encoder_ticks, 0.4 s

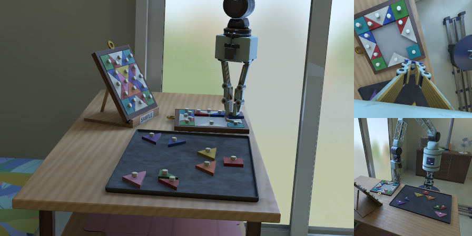R joints 19 55 104 2 22 93, 753 -250 848, 0 2 -100, -91 41 1, 13. Torso joints 242. Camera 863 1669 1293, 4 -97 -25, -100 -5 4
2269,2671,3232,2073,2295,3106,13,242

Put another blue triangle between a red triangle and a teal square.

2321,2690,3190,2044,2312,3228,9,242
